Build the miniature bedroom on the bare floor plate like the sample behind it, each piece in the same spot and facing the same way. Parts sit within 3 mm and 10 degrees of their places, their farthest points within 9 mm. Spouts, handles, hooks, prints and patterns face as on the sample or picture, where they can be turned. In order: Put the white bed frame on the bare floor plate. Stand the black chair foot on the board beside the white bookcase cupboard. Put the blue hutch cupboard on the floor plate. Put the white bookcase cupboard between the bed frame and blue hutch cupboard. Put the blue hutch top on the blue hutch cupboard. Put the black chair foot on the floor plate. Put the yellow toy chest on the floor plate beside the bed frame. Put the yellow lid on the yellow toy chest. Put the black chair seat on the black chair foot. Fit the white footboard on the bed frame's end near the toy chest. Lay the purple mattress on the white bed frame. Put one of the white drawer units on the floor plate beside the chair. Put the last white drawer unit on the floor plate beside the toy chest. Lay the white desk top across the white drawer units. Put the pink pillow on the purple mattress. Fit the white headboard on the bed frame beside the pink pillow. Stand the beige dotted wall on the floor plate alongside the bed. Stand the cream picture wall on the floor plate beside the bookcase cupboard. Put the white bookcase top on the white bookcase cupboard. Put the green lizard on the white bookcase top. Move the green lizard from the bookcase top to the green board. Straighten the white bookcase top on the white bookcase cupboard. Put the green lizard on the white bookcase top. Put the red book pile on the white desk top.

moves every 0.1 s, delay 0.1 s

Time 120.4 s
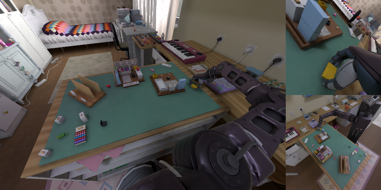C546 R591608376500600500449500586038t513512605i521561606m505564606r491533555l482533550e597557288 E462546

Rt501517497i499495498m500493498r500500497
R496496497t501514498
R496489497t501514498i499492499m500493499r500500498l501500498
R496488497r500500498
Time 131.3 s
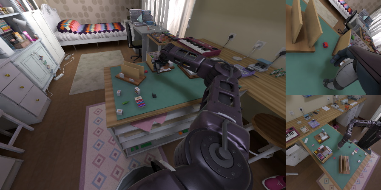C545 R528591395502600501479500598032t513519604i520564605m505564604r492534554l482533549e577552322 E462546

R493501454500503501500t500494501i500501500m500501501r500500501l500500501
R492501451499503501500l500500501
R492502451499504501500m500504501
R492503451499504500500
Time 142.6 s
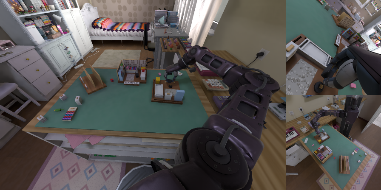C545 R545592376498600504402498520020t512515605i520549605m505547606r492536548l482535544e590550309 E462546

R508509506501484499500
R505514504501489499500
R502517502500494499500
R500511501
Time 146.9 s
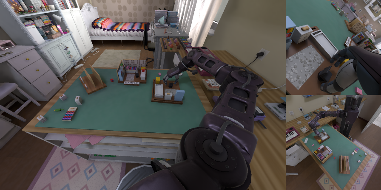C545 R549599378500600506400500498050t513505604i520568605m504568605r492535551l482533545e585552314 E462546

R498500500l500500503
Rr500500502
hold
Rr500500502
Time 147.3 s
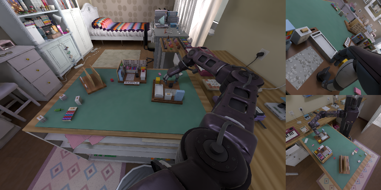C545 R549598378500600505400500499046t513510604i520568605m505569605r492535553l482533548e585552314 E462546

Rr500499502l501499501
R498500499
hold
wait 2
R499491500500501500500t500512500i500488500m501488500
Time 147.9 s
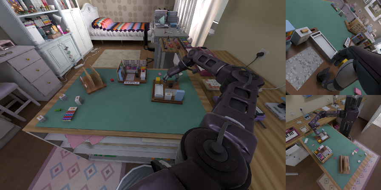C545 R549598378499600506400500499046t513510604i520568605m505569605r492534555l482533550e585552314 E462546

R498483500500504500500
R498486500499509499500t500502500i500499500m500499500
R499492500499515499500t501509498i500496499m500496498r500500499
R499496500499518499500t500501499m500498499r499500500
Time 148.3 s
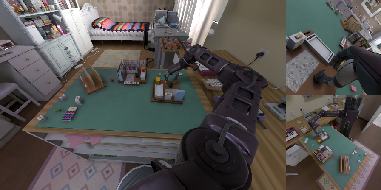C545 R549593378501600505400500508031t513518605i520561606m505561606r492534555l482533550e586551313 E462546

R498497500499518500500t501510498i500492498m500492498r500500499l500500499
R498497500499519500500t501514497i499491498m499491498r500500497l500500498
R499496500500520499500t499500501i500501501m500500501r500500501l500500501
R499496499500519499500t500501501i500500501m500500501r500500501l500500501
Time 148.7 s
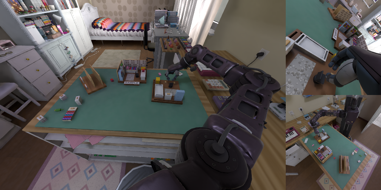C545 R549591378502600503407501535010t514530602i519552604m505552603r492534554l482533548e590550309 E462546

R498497499499519500500t499492502i501505501m500504502e507502491
R498497500499519500500
R499496500499519499500
R499496498499519499500
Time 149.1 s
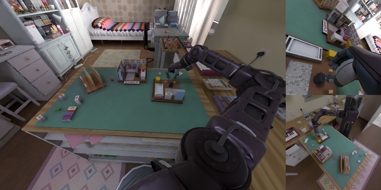C545 R549588377504600501423502563021t513523604i520557605m505556605r492534555l482533550e593549304 E462546

R499497498499519500500
R499499497499519500500
R500501497499520500500
R500502498499520500500e504502496
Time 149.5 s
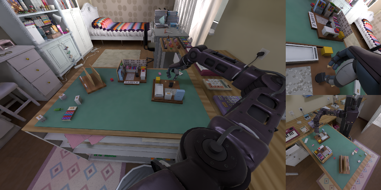C545 R549588376504600499444503583022t513522604i520557605m505556605r492534555l482533550e595548301 E462546

R499502498499519500500
R499503498499519500500
R500504497499519500500
R500503498499519500500
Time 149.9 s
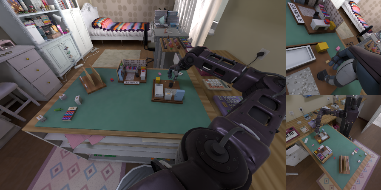C545 R550589375503600497466504594022t513522604i520557605m505556605r492534555l482533550e595549301 E462546

R499503498499519500500
R499503498499519500500
R499504498499519500500
R499504498499518500500
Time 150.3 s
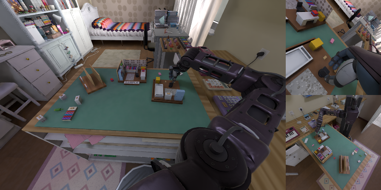C545 R550590374501600495494505600022t513522604i520557605m505556605r492534555l482533550e595549302 E462546

R499504499500515500500
R499510499500510500500
R499517499500505500500
R499513500
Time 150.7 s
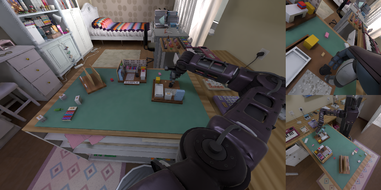C545 R550595374499600495513505599022t513522604i520557605m505556605r492534555l482533550e594549303 E462546

hold
hold
hold
R498502500
R498505500
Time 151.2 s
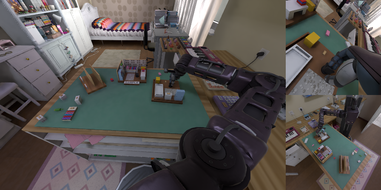C545 R550596374499600495513505599022t513522604i520557605m505556605r492534555l482533550e594549303 E462546

R498506500
R498505500
R498505500
R499506500
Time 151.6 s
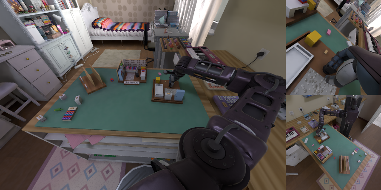C545 R550598374499600495513505599022t513522604i520557605m505556605r492534555l482533550e593549304 E462546

R499507500
R499509500499500500500i500500501
R499511500m501502501
R499512500
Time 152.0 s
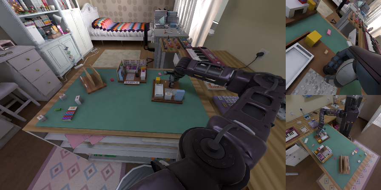C545 R550599375499600497513503599020t513522604i520555604m505555604r492534555l482533550e594549304 E462546

R499512499i500502501
Rm500504501
Ri500503502m500504502
Ri500504502m500505502
R500511498
R500503498i501505502m501505502
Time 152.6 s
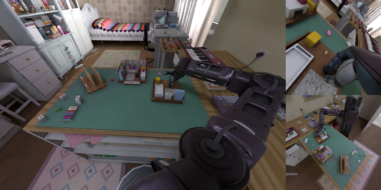C545 R550599375499600497513503599020t512522604i519554605m505555604r492534555l482533550e594549305 E462546

R500495498i501505502m501506502
R499488500
R498484499i500501500m500501500
R498489499i500498499m499497499
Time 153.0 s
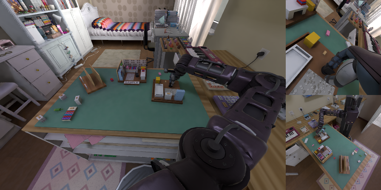C545 R550595374499600495513505599025t512522604i520559607m506561606r492534555l482533550e593549303 E462546

hold
Ri500498499
R498500500
R498498499m500499500
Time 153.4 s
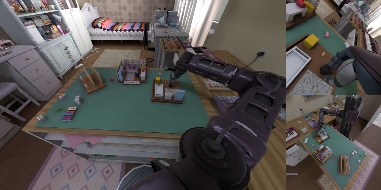C545 R550593374499600495513505599023t512522604i520557605m505558605r492534555l482533550e594549303 E462546

R498490500
R499481500
R498473500
R499470500
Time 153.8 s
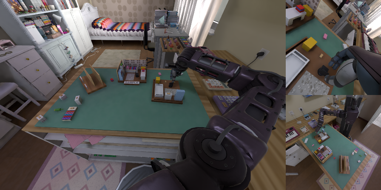C545 R550587374499600495513505599022t512522604i520556605m505557605r492534555l482533550e593548304 E462546

R499474501e499492500
R499479501
R498489500
Re501494497
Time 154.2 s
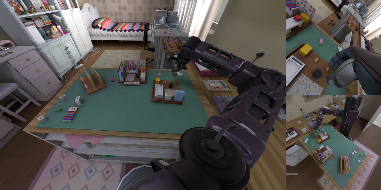C545 R550578374499600495513505599022t512522604i520556605m505557605r492534555l482533550e593547305 E462546

hold
hold
hold
hold
B503503500
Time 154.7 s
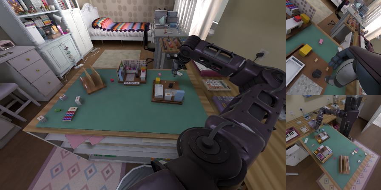C545 R550578374499600495513505599022t512522604i520556605m505557605r492534555l482533550e593546305 E462546

B508509500
B514516499
B520523499
B525529499
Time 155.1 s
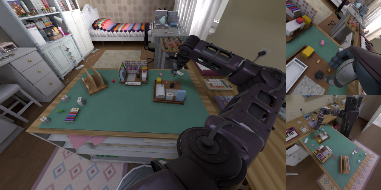C545 R548578374498600495513505599022t512522604i520556605m505557605r492534555l482533550e590546306 E462546

B529534500
B533537499
B537541499
B541546499
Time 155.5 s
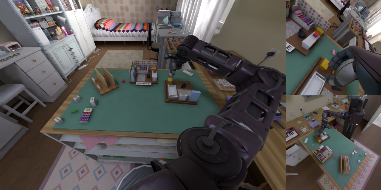C545 R547578374498600495513505599022t512522604i520556605m505557605r492534555l482533550e592547307 E462546

R497501500 B542549499
B544551499
B546552498
B547552498
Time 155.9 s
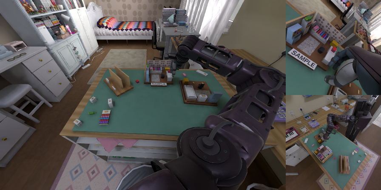C546 R547579372498600495513506599022t512522604i520556605m505557605r492534555l482533550e592547302 E462546

B546556502
B544554502
B543549499
B540544498
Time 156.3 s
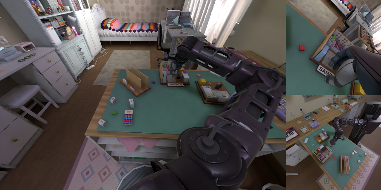C545 R548579374499600495513505599022t512522604i520556605m505557605r492534555l482533550e594547306 E462546

B536540498
B533536498
B530533498
B524527499
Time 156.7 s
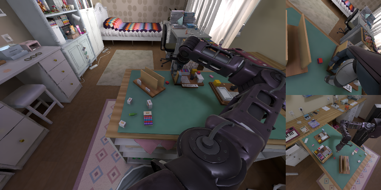C545 R551579374500600495513505599022t512522604i520556605m505557605r492534555l482533550e598547304 E462546

B518520499
B511513500
B506507500
hold
